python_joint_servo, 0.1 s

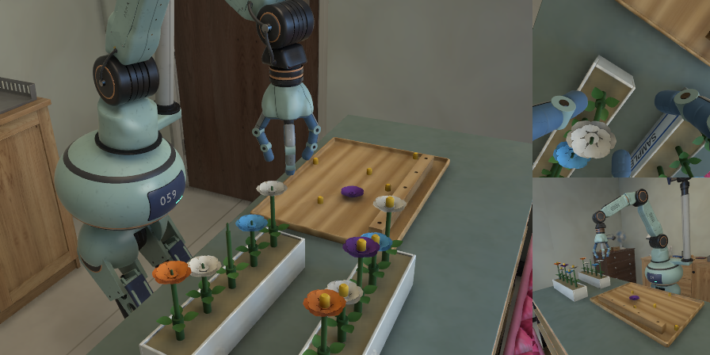R joints 15 17 94 2 61 -17, 471 -124 230, 1 0 -100, 100 2 1, 64, tips 0 -40 147, 35 20 147, -34 20 147. Torso joints 274. Base. Camera 917 -985 699, -44 77 -46, 87 48 -3
arm.servo_j([0.262, 0.289, 1.649, 0.043, 1.059, -0.296])
arm.gripper.move(0.064)
arm.move_thumb(0.000, -0.040, 0.147)
arm.move_index(0.035, 0.020, 0.147)
arm.move_middle(-0.034, 0.020, 0.147)
torso.move(0.274)
base.move(0.000, 0.000, 0.000)

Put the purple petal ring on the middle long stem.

arm.servo_j([0.159, 0.299, 1.689, 0.035, 1.012, -0.244])
arm.gripper.move(0.066)
arm.move_thumb(0.000, -0.041, 0.147)
arm.move_index(0.035, 0.021, 0.147)
arm.move_middle(-0.036, 0.021, 0.147)
